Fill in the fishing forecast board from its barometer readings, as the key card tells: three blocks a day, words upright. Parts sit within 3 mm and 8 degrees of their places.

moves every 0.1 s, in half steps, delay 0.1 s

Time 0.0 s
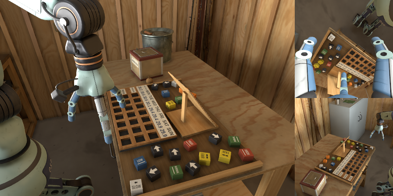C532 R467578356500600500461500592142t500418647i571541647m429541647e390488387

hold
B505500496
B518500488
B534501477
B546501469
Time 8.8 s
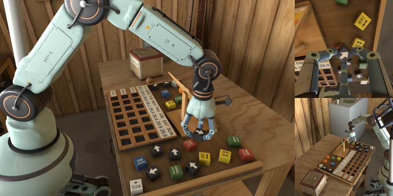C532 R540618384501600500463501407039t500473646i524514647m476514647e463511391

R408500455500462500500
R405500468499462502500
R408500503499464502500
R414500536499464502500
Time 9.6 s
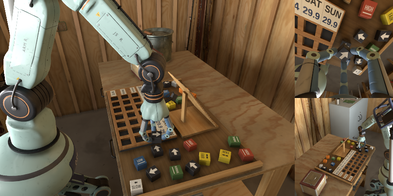C532 R501618385501600500521499402039t500473646i524514647m476514647e439495393

R443502583500466502500
R446504580502470501500
R457508565502480501500
R467514548500490502500
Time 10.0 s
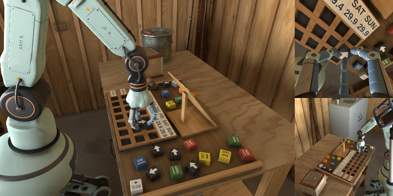C532 R490618401500600499543499410039t500473646i524514647m476514647e430492397

R479520532
R490522519502498500500
R496518507
R498512500
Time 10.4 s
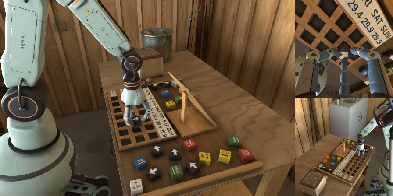C532 R483623411500600500550499413039t500473646i524514647m476514647e430492399

R500508500
hold
R500502500
hold
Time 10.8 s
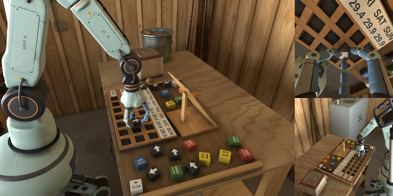C532 R483624411500600500550500413039t500473646i524514647m476514647e432492399

hold
Ri494499498m505496498
hold
hold
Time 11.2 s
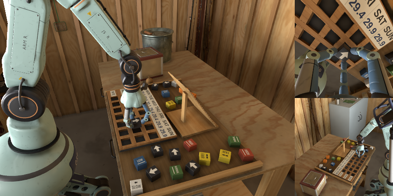C532 R483625411500600500550500413039t500473646i524514646m475514647e432492399

R501502498
R500504494
R500506492
R500510494i496497499m506498498
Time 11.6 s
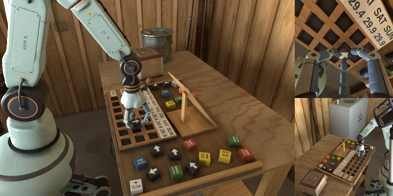C532 R483625410500600500550500414039t500473646i523515646m475513647e432493399

R501512496
R501514498
R500514500
R498516500
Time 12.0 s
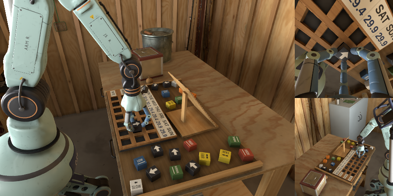C532 R483628409500600500550500413039t500473646i524514647m476514646e434493399

R500514500
R500512500t500502500i496498499m504498499
R500508500t500501500i499499500m501499500
R500504500t500499500i501501500m499501500
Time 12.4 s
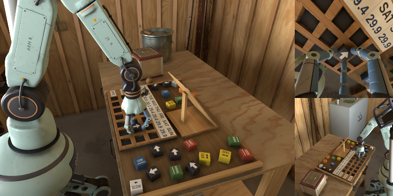C532 R483631409500600500550500413040t500472647i524514647m476514647e437495400

Rt500497500i503502500m497502500
hold
hold
Rt500499500
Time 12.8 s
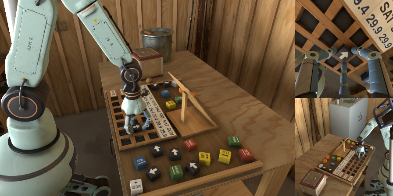C532 R483631409500600500550500413046t500469647i527516647m473516647e438495400

Rt500499500
Rt500499500
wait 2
R500480498
R502462491500502500500
R508456467500512500500
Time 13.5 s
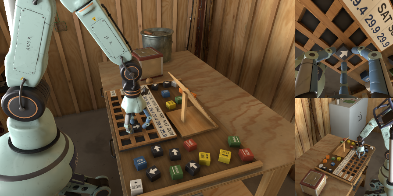C532 R483628409500600500550500413047t500468647i527516647m473516647e436494400

R518460442500522502500t500498500i502501500m498501500
R524474426499530502500
R525490419498534500500t500498500
R525498419498536500500
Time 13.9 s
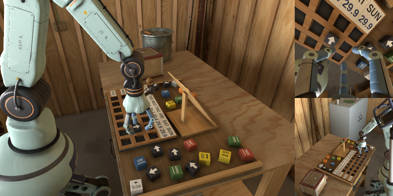C532 R487621396500600500534500406050t500467647i529517647m471517647e431492396

R524500417498538500500
R524502417498538500500
R523502420500536500500
R523502422500536498500
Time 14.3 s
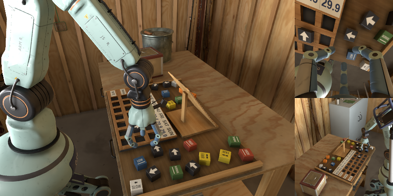C532 R492621378499600501506501400051t500466647i529517647m471517647e436493392

R523504422498534499500
R520510433498528500500
R515516447498520500500
R510520465498510500500
